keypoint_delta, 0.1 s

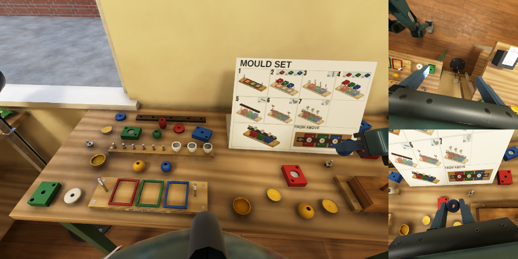R 369 333 282, -6 83 55, 99 -1 12, 29. L -556 192 99, 0 100 0, -100 0 5, 110. Base. Camera 501, 0 70 72, 100 0 0

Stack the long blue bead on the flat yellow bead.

R548481481510501503500501498 B500500500
